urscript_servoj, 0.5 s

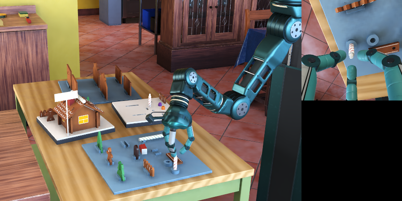R joints 13 32 97 24 -95 151, 570 -66 94, 0 0 -100, -90 -43 0, 24, tips 0 -20 152, 18 10 152, -18 10 153. Torso joints 602. Base. Camera 1558 826 783, -65 -67 -36, -72 69 2
servoj([0.2230, 0.5652, 1.6875, 0.4123, -1.6640, 2.6386])
rq_move(213)
set_thumb([0.000, -0.020, 0.152])
set_index([0.018, 0.010, 0.152])
set_middle([-0.018, 0.010, 0.153])
set_torso([0.602])
set_base([0.000, 0.000, 0.0000])

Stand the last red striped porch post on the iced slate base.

servoj([0.2235, 0.5242, 1.6415, 0.4158, -1.5871, 2.5968])
set_index([0.018, 0.010, 0.153])
set_base([0.000, 0.000, -0.0002])
